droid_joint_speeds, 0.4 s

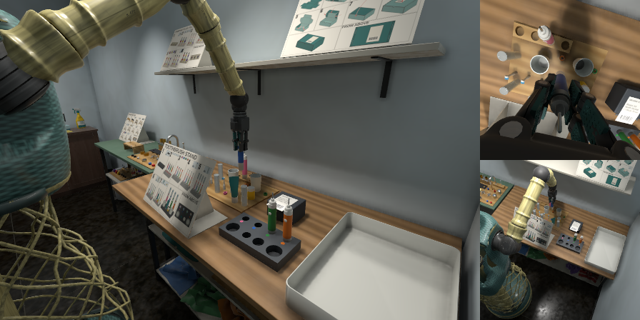R joints 126 7 5 90 -13 -36 13, 827 -246 1036, 1 0 -100, -10 -100 0, 25. Torso joints 811. Base. Camera 7 -945 1335, 72 62 -32, 65 -76 -2

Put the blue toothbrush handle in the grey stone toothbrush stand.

[0.21, 0.24, -0.18, 0.39, -0.11, 0.21, -0.18, 1.00, 0.000, 0.000, 0.000, 0.000]
